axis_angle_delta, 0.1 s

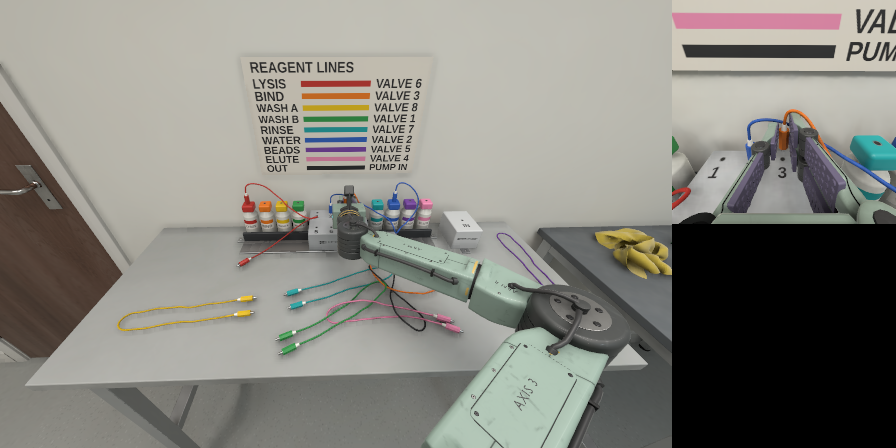R 913 46 975, 98 13 -16, 13 -99 0, 13. Base. Head 6 36. Camera 243 9 1363, 81 8 -58, 10 -100 0

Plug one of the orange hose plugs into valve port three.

position: -0.1 0.2 -0.6; rotation: -0.93 0.21 0.30 1.7; gripper: 0.0
head: 0.0 0.1
